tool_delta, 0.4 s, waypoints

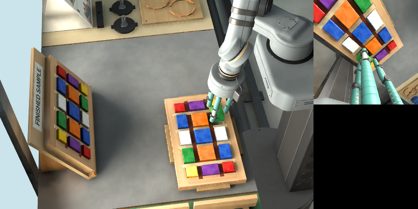R 157 1283 938, -10 99 6, -99 -9 -13, 48. Base. Camera 1351, -2 80 60, 100 2 0

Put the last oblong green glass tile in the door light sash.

R500500510500501500494 B500500500
